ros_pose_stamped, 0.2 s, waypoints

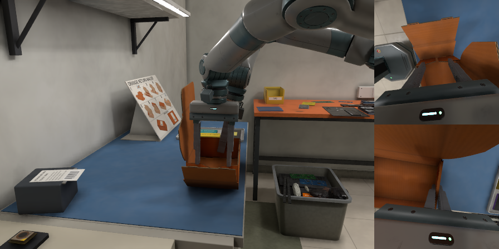R 632 -74 46, 21 -4 -98, -1 -100 4, 9. L 639 155 83, 2 1 -100, 100 0 2, 76. Base. Camera 562 947 374, 18 -96 -23, -98 -18 -2
right_pose: {position: {x: 0.6319, y: -0.0740, z: 0.0457}, orientation: {x: 0.994, y: -0.001, z: 0.105, w: 0.020}}
right_gripper: {position: 0.0086}
left_pose: {position: {x: 0.6390, y: 0.1547, z: 0.0827}, orientation: {x: 0.707, y: 0.707, z: 0.010, w: 0.005}}
left_gripper: {position: 0.0757}
base: {forward: 0.0000, left: 0.0000, turn_left: 0.000}

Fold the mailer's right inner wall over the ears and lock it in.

right_pose: {position: {x: 0.6323, y: -0.0736, z: 0.0105}, orientation: {x: 0.994, y: 0.002, z: 0.104, w: 0.027}}
right_gripper: {position: 0.0054}
left_pose: {position: {x: 0.6394, y: 0.1537, z: 0.0658}, orientation: {x: 0.711, y: 0.703, z: 0.000, w: -0.001}}
left_gripper: {position: 0.0775}
base: {forward: 0.0007, left: 0.0001, turn_left: 0.000}
